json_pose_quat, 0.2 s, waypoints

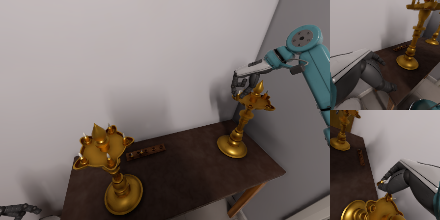R 492 -434 373, 1 1 -100, 75 66 1, 1, tips 15 35 124, 16 57 125, 7 45 64. L 362 315 149, -18 -65 -74, -96 26 0, 48, tips 15 -4 125, 15 -90 126, 6 -44 74. Base. Head -18 38. Camera 145 -27 652, 75 -24 -62, -31 -95 0
{"right": {"position": [0.492, -0.434, 0.373], "rotation": [0.001, 0.410, 0.912, 0.004], "gripper": 0.001, "thumb": [0.015, 0.035, 0.124], "index": [0.016, 0.057, 0.125], "middle": [0.007, 0.045, 0.064]}, "left": {"position": [0.362, 0.315, 0.149], "rotation": [0.286, 0.566, -0.742, 0.217], "gripper": 0.048, "thumb": [0.015, -0.004, 0.125], "index": [0.015, -0.090, 0.126], "middle": [0.006, -0.044, 0.074]}, "base": [0.000, 0.000, 0.000], "head": [-0.313, 0.663]}

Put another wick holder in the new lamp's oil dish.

{"right": {"position": [0.476, -0.473, 0.368], "rotation": [0.001, 0.432, 0.902, 0.001], "gripper": 0.000, "thumb": [0.016, 0.045, 0.121], "index": [0.018, 0.047, 0.122]}}
